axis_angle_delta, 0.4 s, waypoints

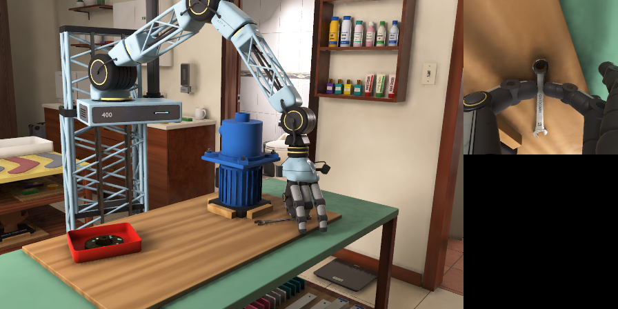R 796 313 818, 13 -5 -99, 96 -24 13, 6, tips 0 -16 157, 30 95 176, 0 13 161, -30 95 176. Base. Camera 1687 -441 1240, -84 50 -21, 51 86 2

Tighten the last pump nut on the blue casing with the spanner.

position: 0.0 0.0 1.0; rotation: 0.33 0.94 -0.02 0.8; gripper: 2.3; thumb: 0.0 -0.9 0.0; index: 0.0 1.7 -0.9; middle: 0.0 0.9 -0.1; ring: 0.0 1.7 -0.9
base: 0.0 0.0 0.0
